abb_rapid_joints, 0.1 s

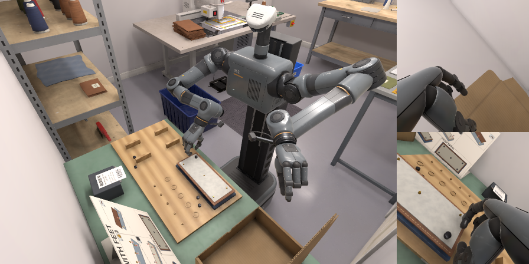R joints 49 38 -67 125 21 -96 84, 493 6 70, 4 0 -100, 100 1 4, 13, tips 17 27 107, 26 70 113, 6 44 75, -13 40 66. L joints -1 128 -10 122 28 -67 116, 579 496 343, 47 51 -72, -49 -53 -70, 29, tips 17 -15 124, 26 -78 125, 6 -44 75, -13 -40 67. Torso joints 634. Base. Camera 997 610 884, -50 -56 -66, -74 67 -1
T_ROB_R: MoveAbsJ [49.2,38.0,-66.8,125.2,20.6,-95.5,84.3], vmax, fine, tool0;
T_ROB_R: g_MoveTo 13.0;
T_ROB_R: Set_thumb [17.4,27.4,107.5];
T_ROB_R: Set_index [26.0,70.1,112.7];
T_ROB_R: Set_middle [5.6,43.9,74.9];
T_ROB_R: Set_ring [-13.1,40.0,66.4];
T_ROB_L: MoveAbsJ [-1.3,128.4,-10.0,122.3,28.0,-67.1,116.2], vmax, fine, tool0;
T_ROB_L: g_MoveTo 29.1;
T_ROB_L: Set_thumb [16.5,-15.1,123.7];
T_ROB_L: Set_index [26.3,-77.8,125.3];
T_ROB_L: Set_middle [5.6,-43.6,75.2];
T_ROB_L: Set_ring [-13.1,-40.1,66.8];
Set_torso [633.6];
Set_base [0.0,0.0,0.0];

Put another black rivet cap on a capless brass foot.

T_ROB_R: MoveAbsJ [48.6,42.1,-62.5,123.4,23.5,-92.6,81.4], vmax, fine, tool0;
T_ROB_R: g_MoveTo 11.1;
T_ROB_R: Set_thumb [17.4,27.0,107.8];
T_ROB_R: Set_index [25.9,65.8,109.4];
T_ROB_R: Set_middle [5.6,43.9,75.0];
T_ROB_R: Set_ring [-13.2,40.0,66.5];
T_ROB_L: MoveAbsJ [-1.8,128.4,-9.6,122.2,28.0,-67.1,116.3], vmax, fine, tool0;
T_ROB_L: g_MoveTo 29.4;
T_ROB_L: Set_thumb [16.6,-14.9,123.7];
T_ROB_L: Set_index [26.6,-77.8,125.2];
T_ROB_L: Set_middle [5.6,-43.7,75.3];
T_ROB_L: Set_ring [-13.1,-40.1,66.9];
